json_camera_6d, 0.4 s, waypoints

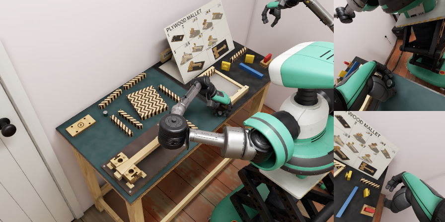R 496 -428 1522, 0 66 75, -60 -60 53, 25, tips 15 27 124, 23 67 125, 7 67 126, -10 40 66, -22 40 59. L 245 11 1450, 0 67 75, -99 11 -10, 27, tips 15 -26 125, 23 -68 126, 6 -68 125, -10 -40 66, -21 -39 60. Base. Camera 1116, 0 -66 -75
{"right": {"position": [0.496, -0.428, 1.522], "rotation": [-0.796, 0.454, -0.400, -0.605, -0.598, 0.526], "gripper": 0.025, "thumb": [0.015, 0.027, 0.124], "index": [0.023, 0.067, 0.125], "middle": [0.007, 0.067, 0.126], "ring": [-0.010, 0.040, 0.066], "little": [-0.022, 0.040, 0.059]}, "left": {"position": [0.245, 0.011, 1.450], "rotation": [0.148, 0.737, -0.659, -0.989, 0.111, -0.098], "gripper": 0.027, "thumb": [0.015, -0.026, 0.125], "index": [0.023, -0.068, 0.126], "middle": [0.006, -0.068, 0.125], "ring": [-0.010, -0.040, 0.066], "little": [-0.021, -0.039, 0.060]}, "base": [0.000, 0.000, 0.000]}

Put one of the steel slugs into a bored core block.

{"right": {"position": [0.496, -0.428, 1.522], "rotation": [-0.796, 0.454, -0.400, -0.605, -0.598, 0.526], "gripper": 0.025, "thumb": [0.015, 0.026, 0.124], "index": [0.023, 0.067, 0.125], "middle": [0.006, 0.067, 0.126], "ring": [-0.010, 0.040, 0.066], "little": [-0.022, 0.040, 0.060]}, "left": {"position": [0.245, 0.008, 1.452], "rotation": [0.148, 0.738, -0.659, -0.989, 0.111, -0.098], "gripper": 0.027, "thumb": [0.015, -0.025, 0.125], "index": [0.023, -0.068, 0.126], "middle": [0.006, -0.068, 0.126], "ring": [-0.010, -0.040, 0.066], "little": [-0.021, -0.039, 0.059]}, "base": [0.000, 0.000, 0.000]}
